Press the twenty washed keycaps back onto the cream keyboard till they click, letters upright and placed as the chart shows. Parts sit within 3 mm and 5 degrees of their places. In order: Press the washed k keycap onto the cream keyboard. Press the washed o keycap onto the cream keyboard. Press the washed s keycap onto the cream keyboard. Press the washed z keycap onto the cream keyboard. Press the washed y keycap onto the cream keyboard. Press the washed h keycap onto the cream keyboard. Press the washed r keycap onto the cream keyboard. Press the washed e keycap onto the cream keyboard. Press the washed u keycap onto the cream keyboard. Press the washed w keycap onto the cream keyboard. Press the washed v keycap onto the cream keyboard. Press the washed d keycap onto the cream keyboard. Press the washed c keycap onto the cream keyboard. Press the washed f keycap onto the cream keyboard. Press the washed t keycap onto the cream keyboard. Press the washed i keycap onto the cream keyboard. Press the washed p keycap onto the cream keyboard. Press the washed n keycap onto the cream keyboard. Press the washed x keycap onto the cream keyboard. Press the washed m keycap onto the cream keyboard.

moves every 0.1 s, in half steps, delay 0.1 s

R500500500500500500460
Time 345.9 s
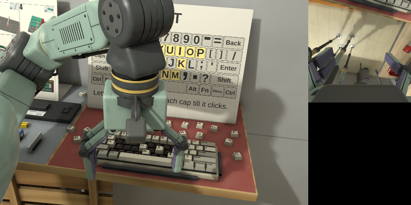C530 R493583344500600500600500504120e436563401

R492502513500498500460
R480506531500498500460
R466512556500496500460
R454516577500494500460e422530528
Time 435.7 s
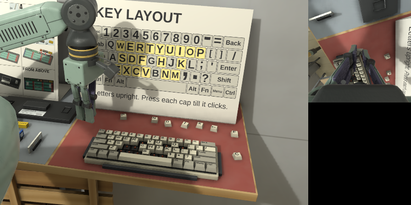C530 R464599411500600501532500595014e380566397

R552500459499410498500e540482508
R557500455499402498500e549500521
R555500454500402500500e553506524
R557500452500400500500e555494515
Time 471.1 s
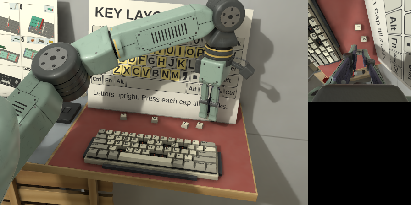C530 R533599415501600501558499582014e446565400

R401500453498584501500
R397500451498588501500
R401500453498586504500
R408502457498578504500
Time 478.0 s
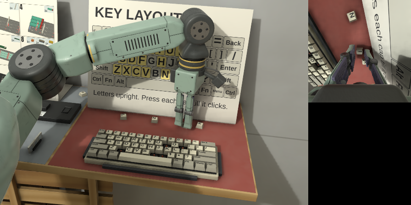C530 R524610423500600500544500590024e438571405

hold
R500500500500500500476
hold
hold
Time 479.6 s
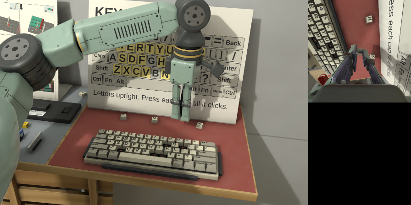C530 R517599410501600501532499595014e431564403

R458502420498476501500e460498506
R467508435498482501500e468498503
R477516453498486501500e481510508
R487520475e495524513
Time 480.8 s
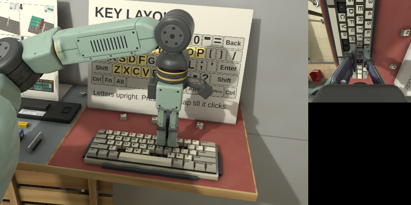C530 R510604395500600500517500599014e424568407

R500508500
R500506500
R501502502500500500510
R501502502500500500506
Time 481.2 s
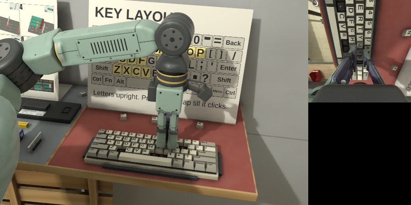C530 R510605395500600500517500599015e424569407

R500500500
hold
hold
R500498500
R500494500
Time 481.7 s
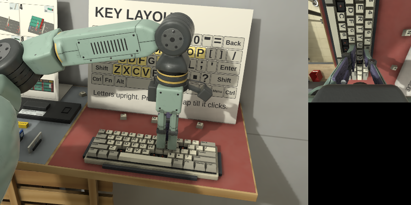C530 R510605395500600500517500599020e424569407

R500494500
hold
hold
R500500500500500500480
hold
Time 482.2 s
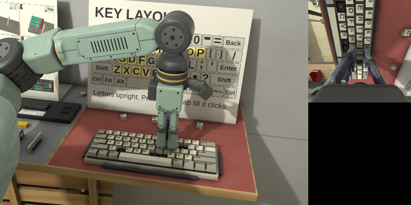C530 R510604395500600500517500599020e424568407

hold
hold
hold
hold
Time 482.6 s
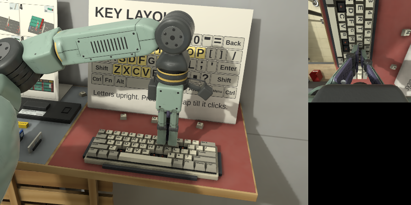C530 R510604395500600500517500599000e424568407

hold
R500506500
R500514500
R500516500
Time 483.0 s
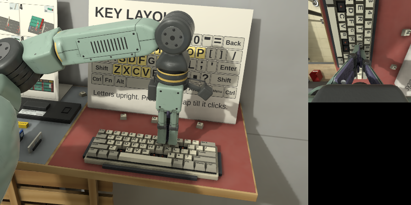C530 R510605395500600500517500599000e424569407

R500514500
hold
hold
R501494502498500501518
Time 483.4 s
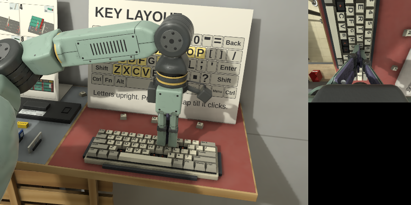C530 R510605395500600501517499599000e424569407

R500476503498502501500
R489464512500514500500
R475466527502530499500
R463482548503548500500
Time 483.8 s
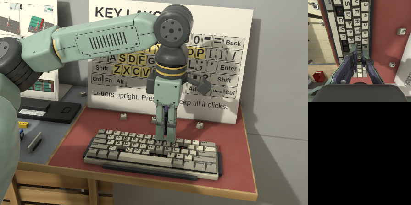C530 R507600397500600501527499596019e422568407

R453494562504564502500
R445500571504576502500
R438500575504584502500e441516507
R438502578505584504500e436498496
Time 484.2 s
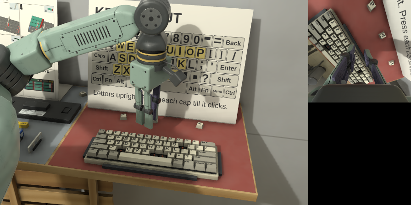C530 R496599412500600503573498568024e412573409

R437500577506584505500e440492491
R444500569506576505500e453506496
R454502559505564504500e463504497
R466508546503550505500e468496493
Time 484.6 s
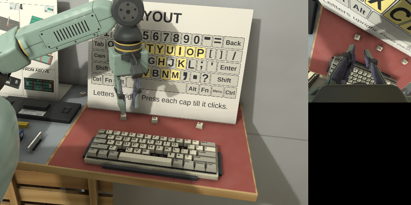C530 R484599427500600507598498519024e402574408

R475512530502534503500e477496495
R486510515501518502500
hold
hold
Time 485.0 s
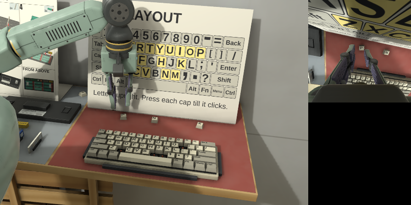C530 R480601431500600508600500503024e398574408

hold
hold
R506508501
R508516501500502500500
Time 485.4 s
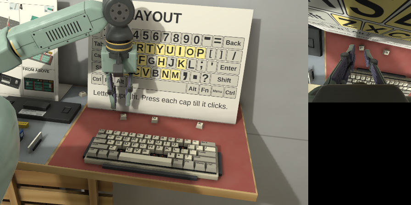C530 R481601431500600508600500504024e399574408

R507524500
R507528500
R504528499
R500528500
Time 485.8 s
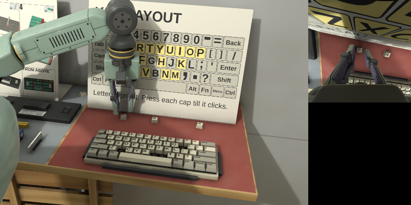C530 R482606431500600508600500503024e399576409

R500522500
R500512500
R500504500
hold
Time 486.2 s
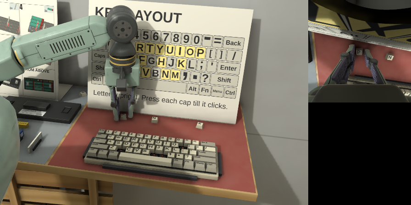C530 R482610431500600508600500503024e398578409

R500502500500500500476
hold
R500500500
hold
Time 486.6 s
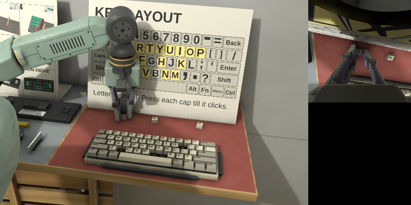C530 R482610431500600508600500503015e398578409

hold
hold
hold
hold
R500472500
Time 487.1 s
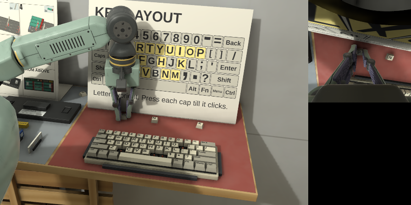C530 R482610431500600508600500503014e398578409

R503448498
R514444485500502500500
R528456470498504501500
R547476452498508501500
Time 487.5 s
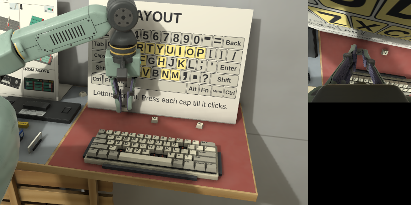C530 R484601429500600508600500502014e403572408

R559494439497510500500
R572500425496510501500
R577500421494512502500
R578500420494512499500
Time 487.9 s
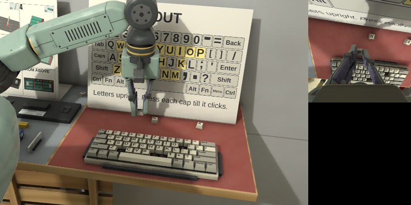C530 R497599415499600505600501495014e416570408

R579500417494512499500
R569500427494510499500
R561502437496510498500
R545510456497508500500
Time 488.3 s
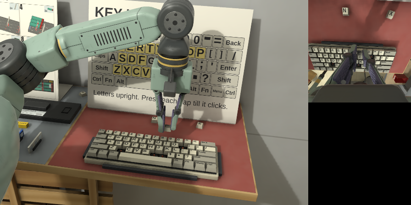C530 R513599399500600501599501486014e430569406

R531516468497504500500
R516520484
R504518495
R500510500
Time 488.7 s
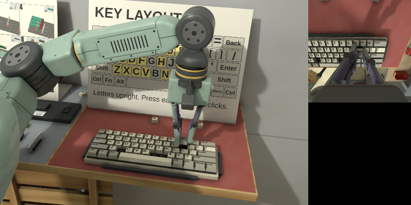C530 R519602393500600500599500484014e434570406

hold
hold
R498504501500502500500
R498506501
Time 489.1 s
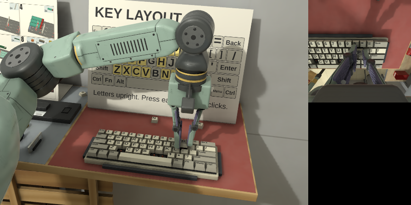C530 R519603393500600500599500483014e434571406

R498508501
R500508500
hold
R500502500500500500510
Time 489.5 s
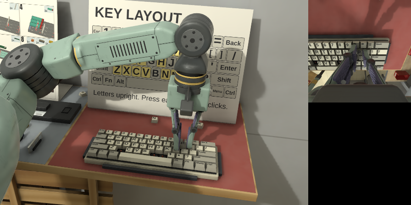C530 R519605393500600500598500483014e434571406

R500502500500500500506
hold
hold
R500500500
R500496500
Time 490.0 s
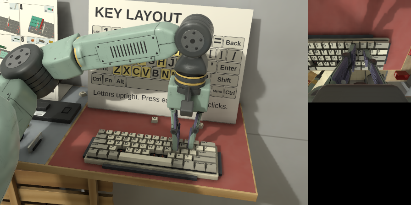C530 R519605393500600500599500483021e434571406

R500494500
hold
R500498500
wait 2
R500500500500500500480
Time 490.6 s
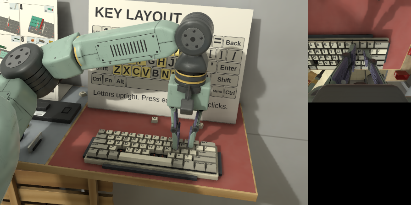C530 R519604393500600500598500483021e434571406

hold
hold
hold
hold
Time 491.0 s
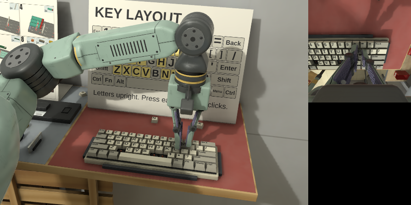C530 R519604393500600500598500483006e434571406

hold
R500504500
R500510500
R500514500
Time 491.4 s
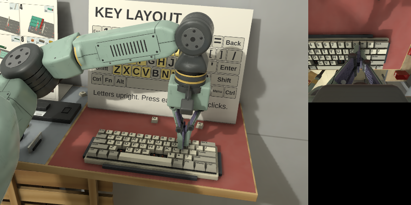C530 R519604393500600500598500483000e434571406

R500514500
R500514500
hold
hold
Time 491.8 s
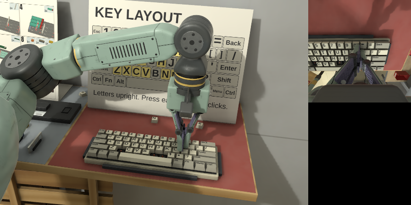C530 R519605393500600500599500483000e434572407

R500494500500500500518
R500476503
R491464519
R481466535
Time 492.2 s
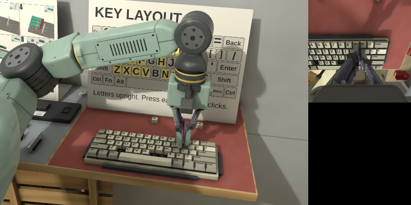C530 R518601395500600500598500483009e434570406

R473480558502498499500
R464494574503498500500
R457500589503498500500
R455502593504496499500
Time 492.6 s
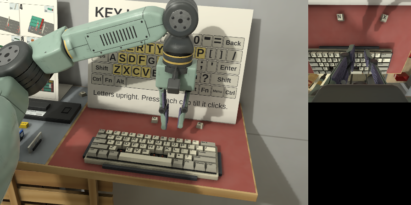C530 R511599410501600502599500484024e426571408

R459502585
R463502575503498500500
R472506557
R482512537503500500500
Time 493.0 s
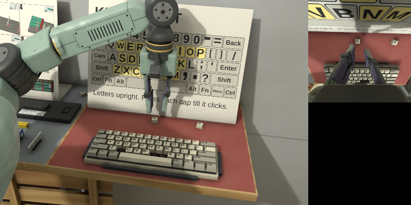C530 R503600426501600503599500486024e420572409

R492510520
hold
R500500500
hold
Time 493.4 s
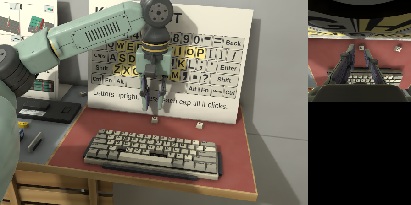C530 R502601429501600504599500485024e419573409

hold
R504508499
R509516499
R509524499
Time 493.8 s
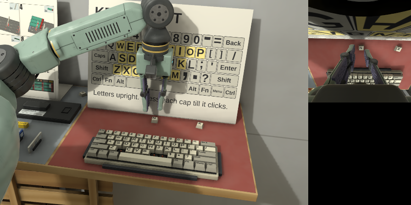C530 R503602428501600504599500485024e420574410

R506528498
R503530498
R502528499
R500520500
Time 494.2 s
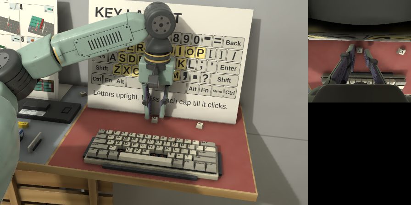C530 R504609428500600504599500485024e419577411

R500514500
hold
hold
R498500501500500500476
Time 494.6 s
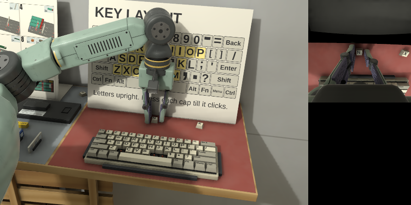C530 R504610428501600504599500485024e419578411

hold
R500500500
hold
hold
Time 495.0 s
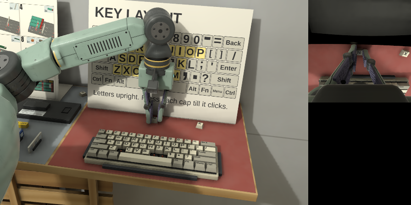C530 R503610428501600504599500485015e419578411

hold
hold
hold
R500472500
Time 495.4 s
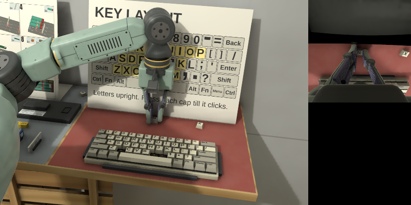C530 R503610428501600504599500485014e419578411

R500446497
R499444478
R499458457500502500500
R499478432498502501500
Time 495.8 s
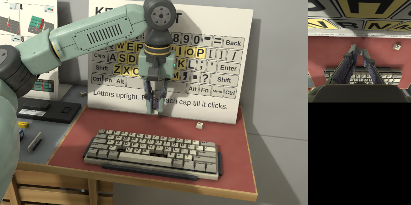C530 R503600424501600504599500485014e420572409

R497492412
R495500396496502501500
R496500390
R497500395496500501500
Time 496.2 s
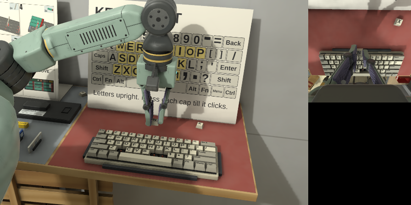C530 R503599403501600503599500484014e418570408

R498502411496500501500
R497508433496502501500
R499516454496502501500
R500520476
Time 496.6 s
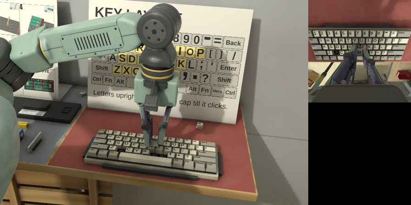C530 R502601387500600501599500483014e419569407

R500520493
R500512500
hold
hold
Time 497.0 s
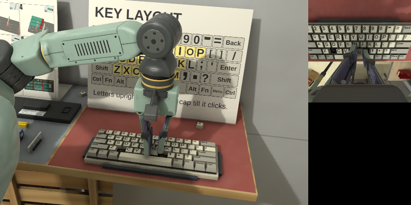C530 R502603386500600500599500483014e419570408

R500502500
R500506500
R500506500
R500506500
hold
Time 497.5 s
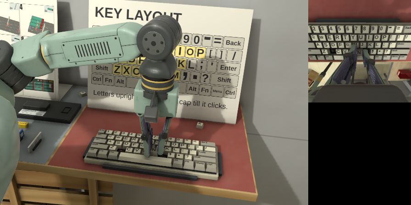C530 R502604386500600500599500483014e419570408

R500502500500498500510
R500502500500498500506
hold
hold
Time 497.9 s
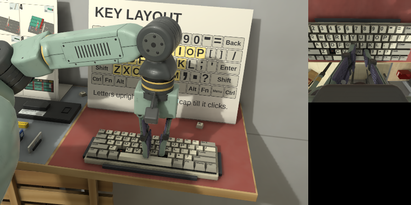C530 R502605386500600500599500484020e419571408

hold
R500496500
R500492500
hold
hold
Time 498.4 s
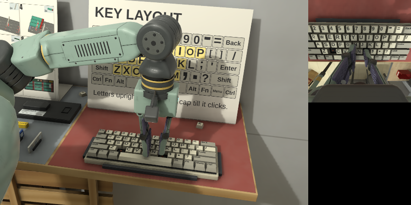C530 R502604386500600500599500484020e419570408

hold
R500500500500500500480
hold
hold
hold
